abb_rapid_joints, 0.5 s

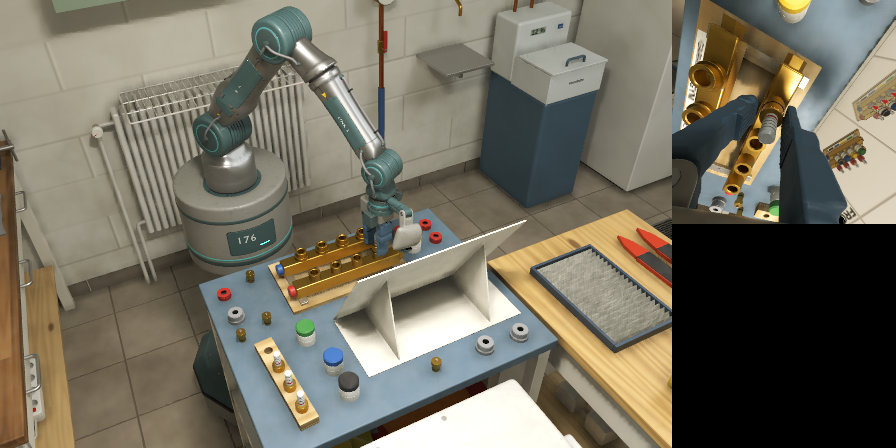R joints -29 34 107 0 39 110, 492 251 952, -1 -1 -100, 99 17 -1, 34. Torso joints 226. Base. Camera 1512 -313 1973, -72 31 -63, 43 90 -5
MoveAbsJ [-28.7,33.6,107.3,-0.5,39.4,109.5], vmax, fine, tool0;
g_MoveTo 33.7;
Set_torso [226.1];
Set_base [0.0,0.0,0.0];

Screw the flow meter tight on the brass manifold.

MoveAbsJ [-30.6,33.2,108.1,-0.4,39.0,44.1], vmax, fine, tool0;
